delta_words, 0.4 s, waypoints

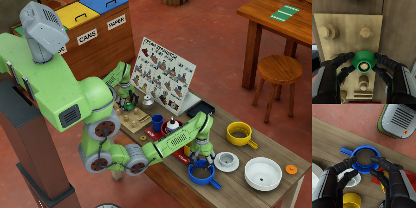R 107 1314 1028, 0 100 0, -91 0 42, 30, tips 19 -23 146, 18 23 147, -18 23 147, -18 -23 146. L -257 1409 1532, 0 100 0, 74 0 67, 44, tips 18 30 146, 18 -30 146, -18 -29 146, -18 29 146. Base. Camera 2174, -5 68 74, 100 7 0

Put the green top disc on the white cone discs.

R right 0 close 1i500500500m500499499r500500500 L up 14 tipaway 0 close 15t500488497i500516496m500516496r500485496 B500500500
